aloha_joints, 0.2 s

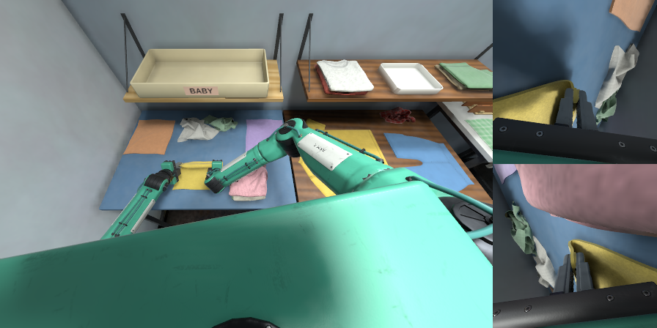R joints 62 -1 -125 76 11 -73 40, 582 54 34, 78 -6 -62, -61 15 -78, 5. L joints 6 32 -30 88 19 -28 -68, 617 262 35, 76 -24 -61, 61 -7 79, 7. Torso joints 792. Base. Camera 121 -11 806, 49 -9 -87, -18 -98 0
[0.109, 0.550, -0.517, 1.544, 0.325, -0.482, -1.186, 0.06, 1.081, -0.017, -2.180, 1.319, 0.198, -1.280, 0.705, 0.05, 0.792, 0.000, 0.000, 0.000]

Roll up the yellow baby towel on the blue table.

[0.104, 0.547, -0.514, 1.542, 0.318, -0.476, -1.185, 0.05, 1.077, -0.019, -2.182, 1.317, 0.192, -1.287, 0.710, 0.04, 0.792, 0.000, 0.000, 0.000]
